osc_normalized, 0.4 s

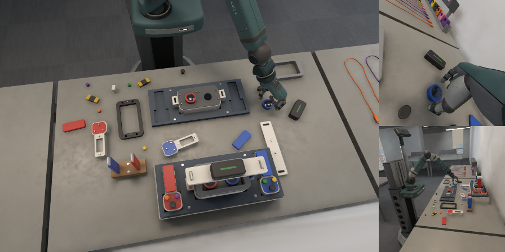R 530 399 28, 3 -1 -100, 76 65 2, 40, tips 15 9 124, 15 85 125, 6 44 74. Base. Camera 918 -6 826, -38 8 -92, 15 99 3

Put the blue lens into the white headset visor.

[-0.003, 0.001, -0.052, 0.000, 0.000, 0.000, 0.34, 0.000, 0.024, 0.000, 0.000, -0.043, 0.000, 0.000, 0.000, 0.000, 0.000, 0.000, 0.000]
